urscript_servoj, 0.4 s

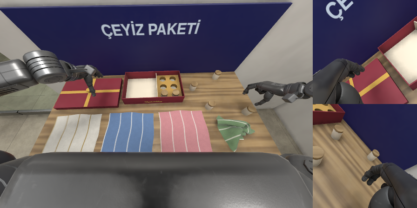R joints 53 99 -74 99 113 -34 -33, 369 -518 137, 1 1 -100, 94 34 1, 64, tips 15 7 125, 24 86 126, 6 86 126, -10 40 66, -22 39 60. L joints 113 77 -117 132 57 -63 64, 399 292 213, 0 0 -100, -100 0 0, 96, tips 15 12 123, 21 -106 124, 4 -106 125, -13 -107 122, -28 -104 102. Torso joints 339. Base. Head 0 60. Camera 62 -1 613, 49 0 -87, 0 -100 0
servoj([0.9208, 1.7199, -1.2834, 1.7218, 1.9771, -0.5985, -0.5752]) # right
rq_move(86) # right
set_thumb([0.015, 0.007, 0.125]) # right
set_index([0.024, 0.086, 0.126]) # right
set_middle([0.006, 0.086, 0.126]) # right
set_ring([-0.010, 0.040, 0.066]) # right
set_little([-0.022, 0.039, 0.060]) # right
servoj([1.9753, 1.3409, -2.0483, 2.3031, 0.9922, -1.0984, 1.1208]) # left
rq_move(0) # left
set_thumb([0.015, 0.012, 0.123]) # left
set_index([0.021, -0.106, 0.124]) # left
set_middle([0.004, -0.106, 0.125]) # left
set_ring([-0.013, -0.107, 0.122]) # left
set_little([-0.028, -0.104, 0.102]) # left
set_torso([0.339])
set_base([0.000, 0.000, 0.0000])
set_head([0.0002, 1.0459])

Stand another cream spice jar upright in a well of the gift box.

servoj([0.9298, 1.7514, -1.4283, 1.6056, 2.1944, -0.5236, -0.8056]) # right
rq_move(85) # right
set_thumb([0.015, 0.008, 0.124]) # right
set_middle([0.006, 0.085, 0.126]) # right
set_little([-0.021, 0.039, 0.060]) # right
servoj([1.9763, 1.3408, -2.0476, 2.3031, 0.9933, -1.0994, 1.1203]) # left
set_base([0.000, 0.000, -0.0001])
